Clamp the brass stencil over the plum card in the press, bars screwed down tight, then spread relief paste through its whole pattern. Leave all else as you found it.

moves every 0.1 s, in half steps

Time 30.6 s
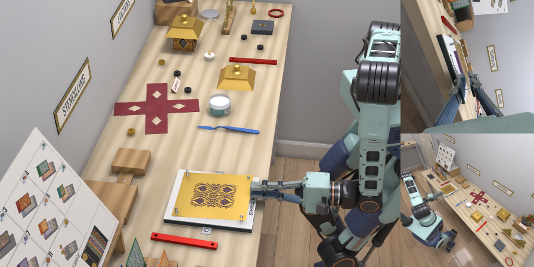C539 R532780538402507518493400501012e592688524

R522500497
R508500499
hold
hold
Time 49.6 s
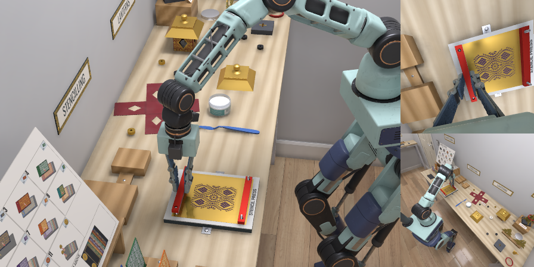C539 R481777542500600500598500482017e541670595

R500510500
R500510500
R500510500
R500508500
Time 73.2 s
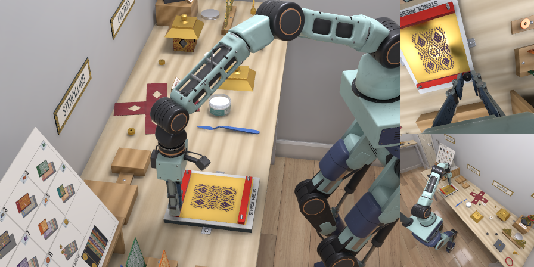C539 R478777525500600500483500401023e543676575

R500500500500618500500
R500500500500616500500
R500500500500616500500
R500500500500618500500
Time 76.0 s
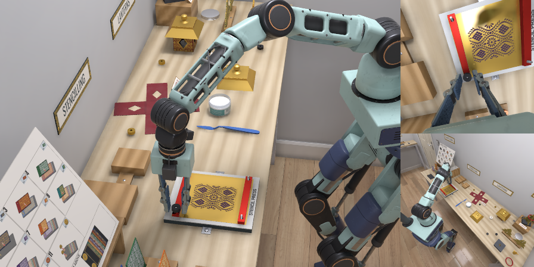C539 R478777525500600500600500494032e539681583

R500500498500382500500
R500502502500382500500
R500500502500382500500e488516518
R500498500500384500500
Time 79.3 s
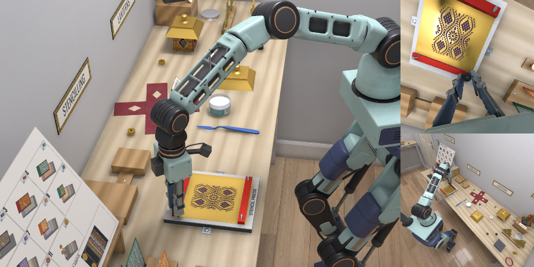C539 R478778524500600500534500406022e541678578

R500496500500610500500
R500496500500608500500
R500496500500610502500
R500496500500606502500e511490487
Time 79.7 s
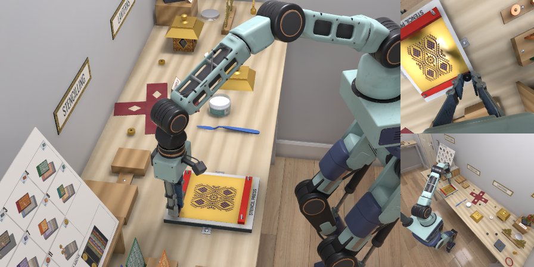C539 R478778524500600500454500411022e543676574

R500496500500608500500
R500496500498608500500
R500496500500608502500
R500496500500610502500
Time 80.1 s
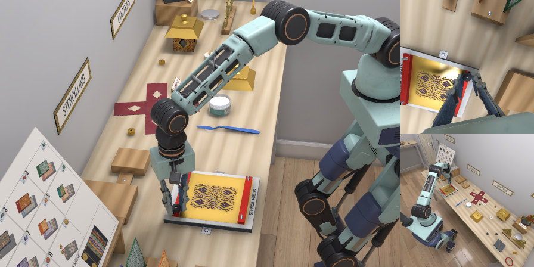C539 R478778525500600500404500473022e545675570

R500496500500610502500
R500496500500608500500
R500494500500606500500
R500496502500580502500e507494491
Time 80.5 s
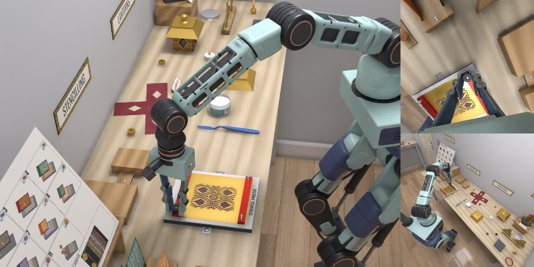C539 R478778524501600500409501542023e548675566

R502494502500552502500
R502494502500540500500
R500500500500500500500
hold
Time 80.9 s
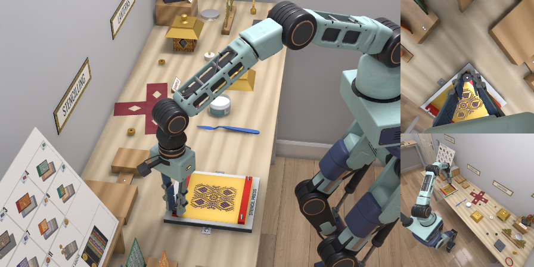C539 R478778524500600500420500560021e549674565

hold
hold
hold
R500500500500498500512
hold
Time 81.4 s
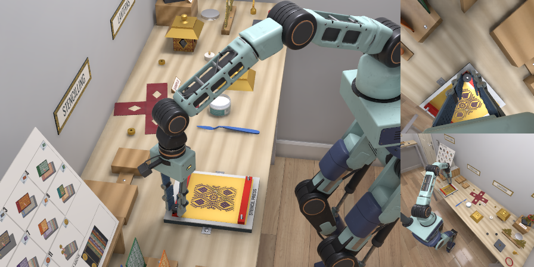C539 R478778524499600500419500559029e549674565

hold
R502500502
hold
R500488504500498500500
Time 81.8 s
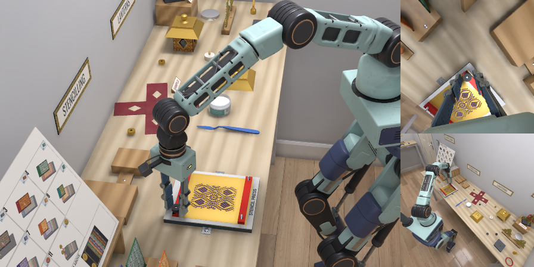C539 R478778525500600500419500559033e549674565

R501470506500494500500
R502462532500482500500
R502468568500468500503
R504478600500456500500
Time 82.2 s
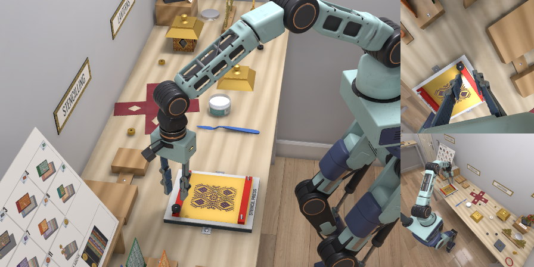C539 R478771535499600500410499544036e550667571

R506484618500448498504
R507490628502444498500
R505492630502442500500e504462586
R507494626500442500500
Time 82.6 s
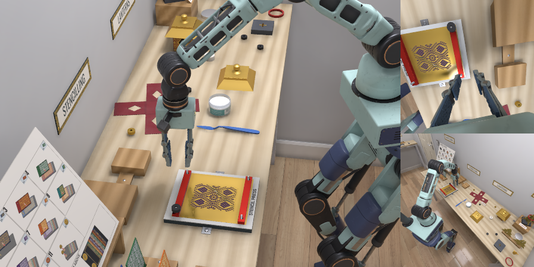C539 R479769562499600500400499502038e551656588

R508494632502442498500
R507496630502444498500
R505498628502444500504
R506498632500442500500
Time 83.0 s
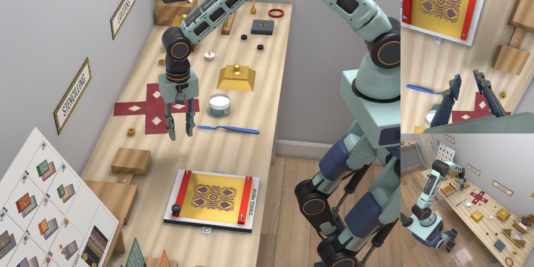C539 R480768591499600500408499461040e553651605

R507498630500442498500
R508500632502442498500
R507500630502442500500e512504581
R507500630502442500500
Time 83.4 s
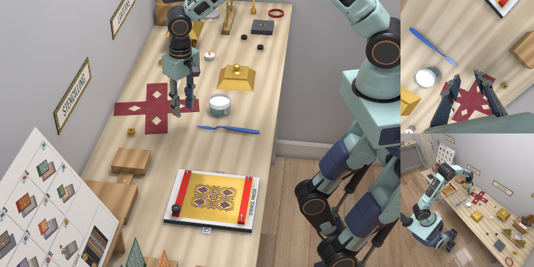C539 R482768620500600500434500425042e555651623

R507502630502442500500
R505504628500442500500
R505504628500444500500
R507508624502446500500
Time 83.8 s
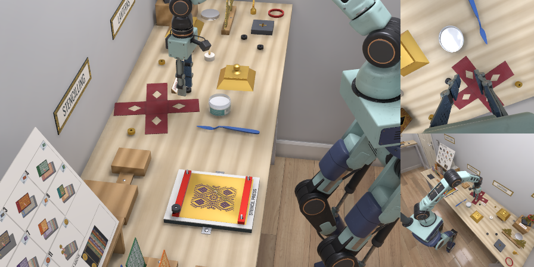C539 R482768648500600500471500404042e558654639

R506512618502448500500
R505518590502458500500
R503522558500470500500
R501516526502484500500e503518522
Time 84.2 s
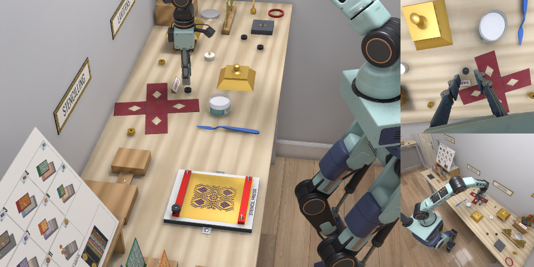C539 R483772665500600499498499400042e559661650

R501508508502494500500e501506510
R500502500
hold
hold
hold
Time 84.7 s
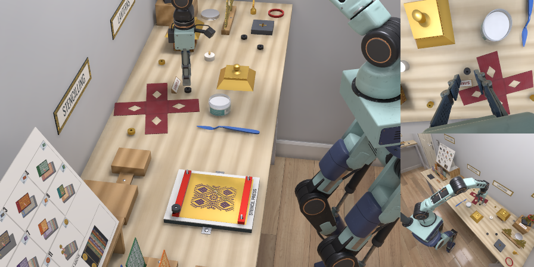C539 R483773665500600500499500400042e559662651

hold
hold
hold
R498502502
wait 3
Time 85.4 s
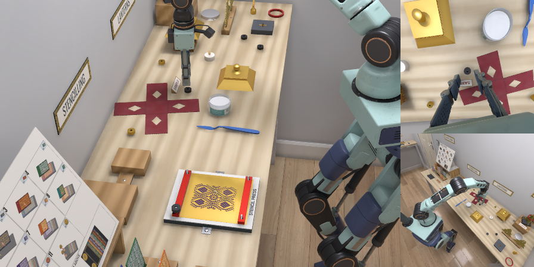C539 R483773665500600500499500400042e559662651

R502522500500500500493
R504544500
R502552500
R500540500
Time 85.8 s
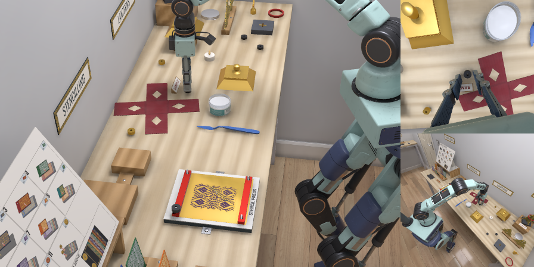C539 R483781665501600500499500400035e557666652

R500522500500500502500
hold
hold
hold
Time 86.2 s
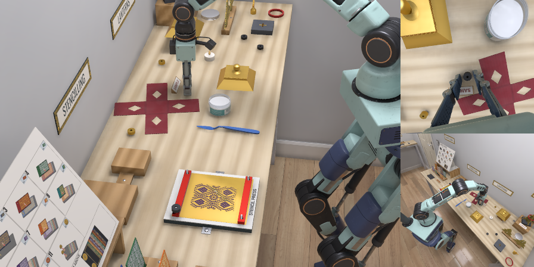C539 R483783665500600500499500400035e557667652

R500500500500500500481
hold
hold
hold
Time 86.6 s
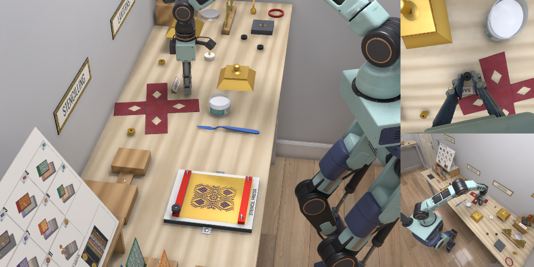C539 R483783665500600500499500400023e557667652

hold
hold
R501482494500490500500
R500466484500478500500
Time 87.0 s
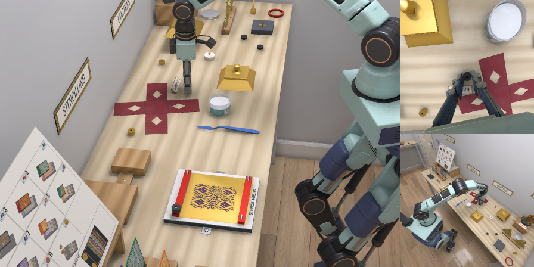C539 R483781665499600500505500400023e557666652

R499462456500454500500
R499468426500432498500
R500474401500416498500
R499478393500406500500e504484485
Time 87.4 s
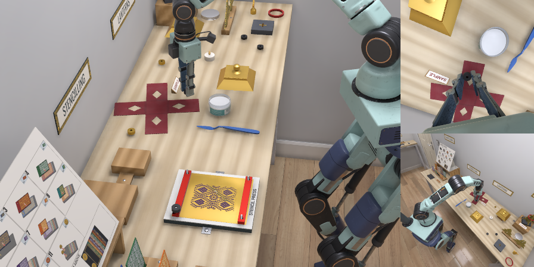C539 R484774647500600500556500417023e559660649

R499482389500402500500e501490488
R499482391500404498500
R499484389500404498500
R501486387498402500500
